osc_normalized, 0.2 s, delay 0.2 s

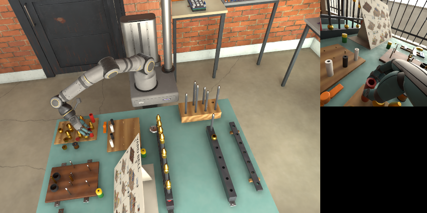R 369 -335 58, -8 49 -87, 99 17 0, 15, tips 13 26 105, 20 54 106, 5 54 105. Base. Camera 1207 -4 1070, -68 5 -73, 12 99 -5

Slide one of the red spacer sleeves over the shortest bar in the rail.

[0.002, 0.005, 0.090, 0.000, 0.000, 0.000, 0.99, 0.000, 0.000, 0.000, 0.000, 0.000, 0.000, 0.000, 0.000, 0.000, 0.000, 0.000, 0.000]
